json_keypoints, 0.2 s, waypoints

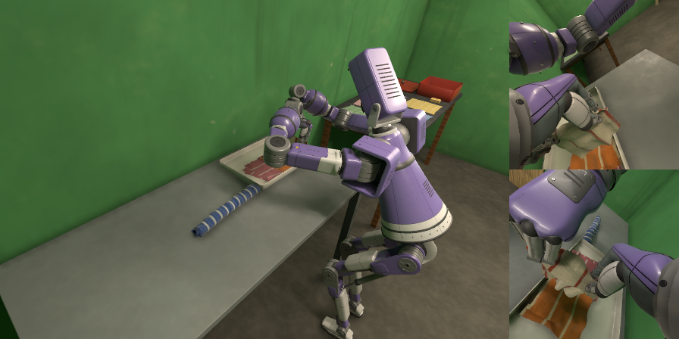R 558 -16 1007, -1 0 -100, -1 100 0, 2, tips 17 34 125, 20 53 126, 2 49 126, -13 47 122. L 440 -17 1007, -1 0 -100, 0 100 0, 0, tips 15 -33 124, 21 -47 125, 2 -47 125, -13 -47 122. Base. Camera -182 1141 1702, 51 -65 -56, -76 -64 5
{"right": {"points": [559.1, -16.0, 1126.9, 558.6, -26.6, 1006.8, 558.4, -4.4, 1006.9], "thumb": [16.7, 33.6, 124.6], "index": [20.2, 52.5, 126.2], "middle": [1.7, 49.0, 125.9], "ring": [-12.9, 47.4, 122.0]}, "left": {"points": [441.0, -17.3, 1127.4, 439.8, -7.4, 1007.4, 439.9, -27.4, 1007.4], "thumb": [14.8, -33.0, 123.6], "index": [20.9, -47.3, 124.6], "middle": [2.3, -46.7, 125.2], "ring": [-12.7, -46.6, 121.9]}, "base": [0.0, 0.0, 0.000]}

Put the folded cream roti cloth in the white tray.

{"right": {"points": [558.7, -15.9, 1127.2, 558.2, -25.4, 1007.1, 558.1, -5.4, 1007.2], "thumb": [19.5, 67.9, 109.3], "index": [19.3, 31.3, 115.9], "middle": [5.3, 37.8, 119.4], "ring": [-12.8, 47.7, 121.6]}, "left": {"points": [440.7, -17.3, 1127.6, 439.5, -7.4, 1007.6, 439.6, -27.4, 1007.6], "thumb": [18.7, -64.4, 109.9], "index": [18.1, -29.1, 115.5], "middle": [4.8, -38.2, 120.0], "ring": [-12.7, -47.6, 121.6]}, "base": [5.5, 0.0, 0.001]}
